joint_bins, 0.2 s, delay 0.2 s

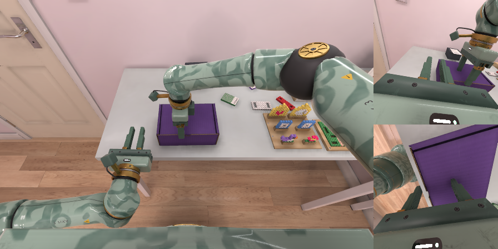R joints 89 -1 -115 68 119 -79 0, 467 19 97, -5 -1 -100, 100 1 -5, 73. L joints 24 43 -82 124 -35 -96 124, 397 152 171, 100 -2 -3, -2 -100 -2, 20. Torso joints 405. Base. Head 0 55. Camera 115 0 611, 57 0 -82, 0 -100 0

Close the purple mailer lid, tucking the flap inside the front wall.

137 131 131 138 133 122 135 169 128 128 128 129 127 127 128 47 128 128 128 128 128 128
